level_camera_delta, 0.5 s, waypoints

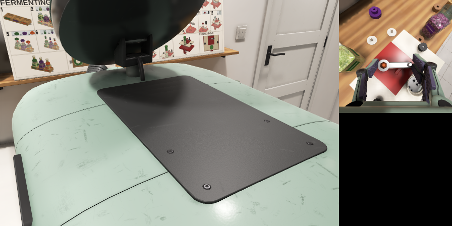R -170 485 940, 22 84 50, 95 -7 -31, 82. Base. Camera 632, 1 44 90, 100 -3 0

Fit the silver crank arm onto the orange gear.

R500504500500500501491 B500500500
